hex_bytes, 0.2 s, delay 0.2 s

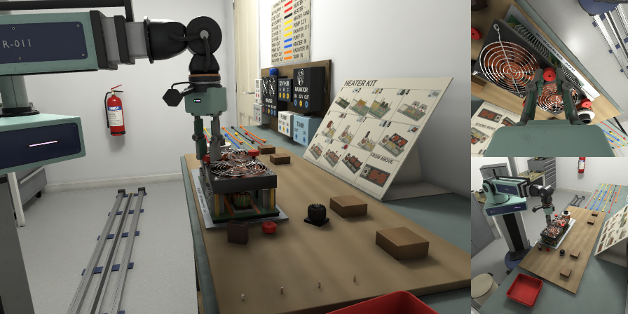R -62 148 651, 0 100 0, -84 0 54, 22. Base. Camera 276, -1 24 97, 100 3 0

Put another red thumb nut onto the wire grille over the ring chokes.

7FD7FC8017FB80485FD1C800800800
